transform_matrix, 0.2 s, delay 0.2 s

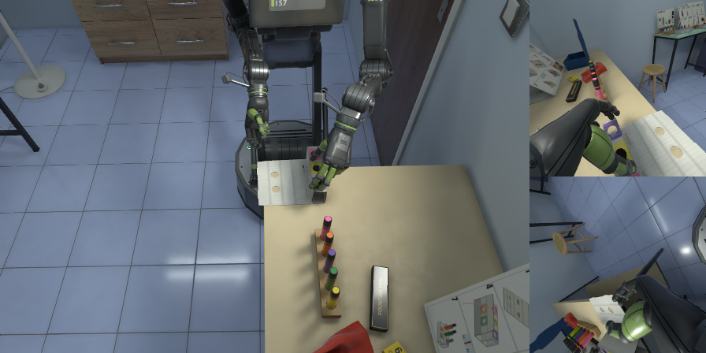R 372 -127 50, 97 22 7, 14 -31 -94, 34, tips 15 22 125, 24 71 125, 6 72 125, -10 40 67, -22 39 60. L 528 23 81, 1 -46 -89, -100 5 -4, 84, tips 15 2 124, 24 -96 125, 7 -96 125, -10 -40 66, -21 -39 59. Base. Camera 1172 -109 967, -58 0 -81, 3 100 -3
right matrix: 0.190 0.138 0.972 0.372 -0.925 -0.308 0.224 -0.127 0.330 -0.942 0.069 0.050; gripper: 0.034; thumb: 0.015 0.022 0.125; index: 0.024 0.071 0.125; middle: 0.006 0.072 0.125; ring: -0.010 0.040 0.067; little: -0.022 0.039 0.060
left matrix: -0.066 -0.998 0.009 0.528 -0.888 0.055 -0.457 0.023 0.455 -0.039 -0.889 0.081; gripper: 0.084; thumb: 0.015 0.002 0.124; index: 0.024 -0.096 0.125; middle: 0.007 -0.096 0.125; ring: -0.010 -0.040 0.066; little: -0.021 -0.039 0.059
base: 0.000 0.000 0.000

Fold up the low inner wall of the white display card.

right matrix: 0.190 0.138 0.972 0.372 -0.924 -0.309 0.225 -0.127 0.331 -0.941 0.069 0.051; index: 0.024 0.072 0.125; middle: 0.006 0.071 0.125; little: -0.021 0.039 0.059
left matrix: -0.060 -0.998 0.012 0.522 -0.889 0.048 -0.456 0.028 0.455 -0.038 -0.890 0.074; little: -0.022 -0.039 0.059
